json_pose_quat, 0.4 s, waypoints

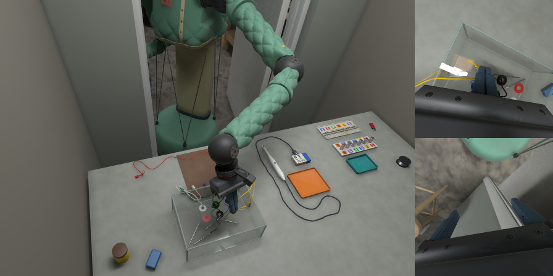R 307 -158 674, 13 10 -99, -18 98 8, 110. L 965 637 918, 25 36 -90, 82 -57 0, 1. Camera 1409 684 1678, -65 -23 -72, -39 92 6
{"right": {"position": [0.307, -0.158, 0.674], "rotation": [0.068, -0.089, 0.993, 0.045], "gripper": 0.110}, "left": {"position": [0.965, 0.637, 0.918], "rotation": [0.105, -0.862, -0.453, -0.201], "gripper": 0.001}}

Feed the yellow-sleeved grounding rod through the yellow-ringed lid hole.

{"right": {"position": [0.306, -0.158, 0.674]}, "left": {"position": [0.979, 0.628, 0.919], "rotation": [0.104, -0.862, -0.453, -0.202], "gripper": 0.003}}
